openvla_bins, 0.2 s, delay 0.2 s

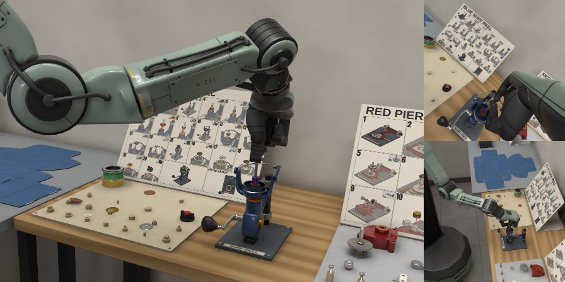R 94 38 918, -6 96 27, 28 -24 93, 7, tips 23 37 128, 24 74 132, 8 53 78, -13 51 69. Base. Camera 440, 5 -97 -25

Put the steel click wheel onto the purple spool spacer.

128 136 129 128 128 128 0 128 128 128 128 128 128 128 128 128 128 128 128 128 128 128
